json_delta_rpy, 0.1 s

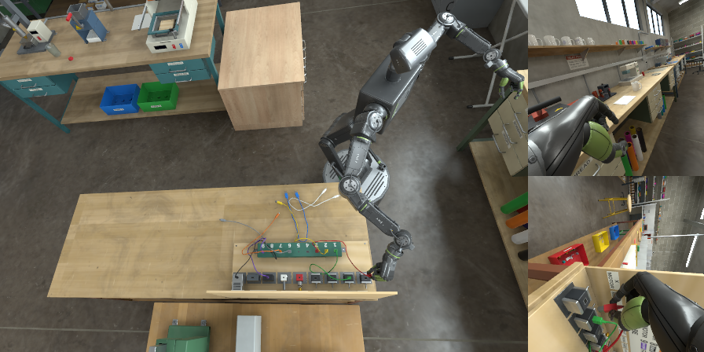R 400 -744 132, -50 -50 -71, 70 -71 1, 0, tips 12 37 124, 19 57 126, 7 45 62, -10 43 56, -22 42 51. L 499 383 229, 42 -45 -78, -88 0 -47, 20, tips 15 -22 124, 15 -71 126, 7 -43 74, -10 -40 66, -21 -39 60. Base. Camera 282 -1035 1492, -38 26 -89, 77 62 -15

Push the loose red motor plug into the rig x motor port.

{"right": {"position": {"x": 0.6, "y": -0.3, "z": -6.4}, "rotation": {"roll": 0.0, "pitch": 0.1, "yaw": -0.3}, "index": {"index_x": -0.3, "index_y": 0.7, "index_z": 0.9}}}
